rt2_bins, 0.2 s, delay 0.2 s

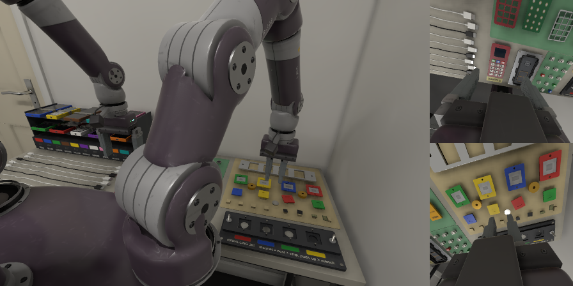R 400 -352 85, 0 0 -100, -14 -99 0, 26. L 332 92 143, 0 0 -100, 0 -100 0, 94. Base. Camera -128 -286 438, 88 19 -44, 22 -98 1

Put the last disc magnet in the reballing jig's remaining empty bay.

0 125 125 128 128 128 67 184 128 128 128 128 128 128 0 128 128 128
